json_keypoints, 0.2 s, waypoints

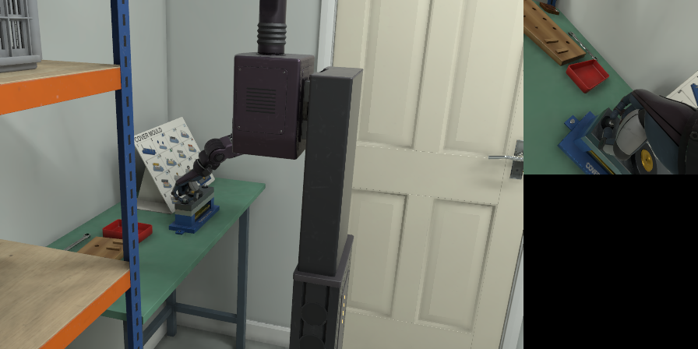R 390 -285 92, 0 0 -100, 99 12 0, 8, tips 14 25 90, 14 55 92, 6 37 53, -8 35 47, -19 35 43. Base. Camera -247 1107 663, 25 -92 -30, -96 -28 4
{"arm": {"points": [390.3, -285.0, 212.2, 376.0, -287.1, 92.2, 404.2, -283.7, 92.1], "thumb": [14.5, 25.1, 89.7], "index": [14.4, 55.0, 91.8], "middle": [5.6, 37.3, 53.0], "ring": [-8.3, 35.1, 46.9], "little": [-18.6, 35.2, 43.0]}, "base": [0.0, 0.0, 0.000]}

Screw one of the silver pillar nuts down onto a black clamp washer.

{"arm": {"points": [391.2, -285.2, 212.9, 378.0, -291.6, 92.8, 404.0, -277.5, 92.9], "thumb": [14.3, 24.5, 89.2], "index": [14.2, 55.9, 92.0], "middle": [5.6, 37.3, 53.1], "ring": [-8.5, 35.5, 46.8], "little": [-18.1, 34.4, 43.7]}, "base": [0.0, 0.0, 0.001]}
